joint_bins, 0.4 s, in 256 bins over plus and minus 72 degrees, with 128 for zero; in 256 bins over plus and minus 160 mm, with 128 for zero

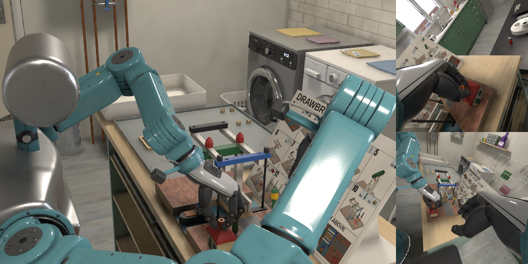R joints 122 55 -66 77 122 -97 -1, 507 -275 292, -27 27 -93, 71 71 0, 32, tips 15 23 124, 21 70 125, 4 70 125. L joints 129 10 -99 110 71 -66 79, 473 -81 103, 6 -2 -100, -86 51 -6, 9, tips 16 -34 124, 22 -56 125, 3 -61 125. Torso joints 182. Base. Camera 97 -853 673, 36 85 -39, 92 -38 1

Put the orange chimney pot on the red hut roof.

128 128 128 128 128 128 128 85 128 128 128 128 128 128 128 128 128 128 128 129 128 129 128 127 51 127 130 128 128 124 128 128 127 128 128 128 128 128
